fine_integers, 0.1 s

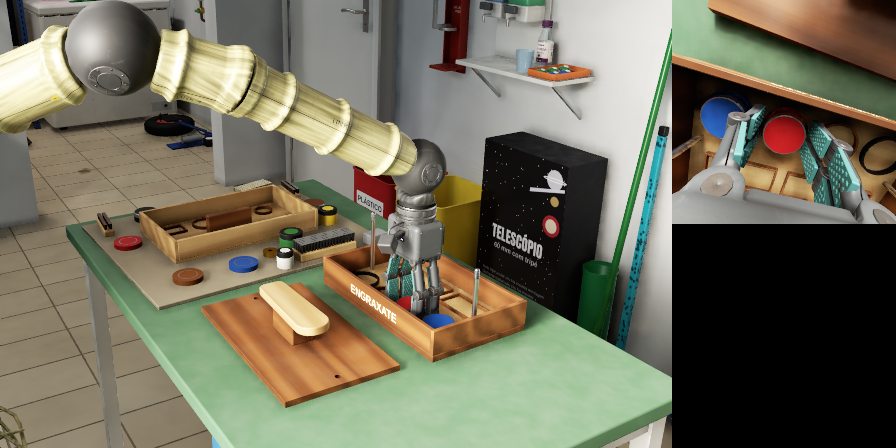R 875 -540 37, -1 0 -100, -13 99 0, 58. Camera 291 -1533 633, 38 85 -37, 91 -41 0
87538,-54025,3668,2059,-31263,4,5793

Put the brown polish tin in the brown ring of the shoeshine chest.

87569,-53881,6413,2061,-31273,7,5794
